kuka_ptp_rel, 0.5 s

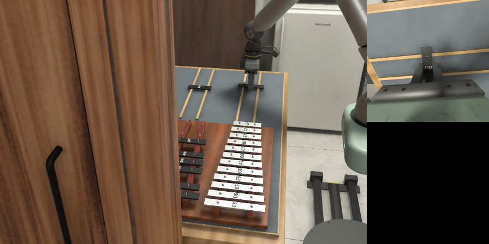R joints 32 32 11 110 -9 39 -17, 482 -194 889, 0 0 -100, -3 100 0, 24. Torso joints 514. Base. Camera 348 1399 1714, 21 -82 -53, -97 -24 -3

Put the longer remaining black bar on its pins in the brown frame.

PTP_REL {A1 0.35, A2 -3.01, A3 0.60, A4 -0.62, A5 0.95, A6 3.56, A7 -0.63}
GRIP(20.7)
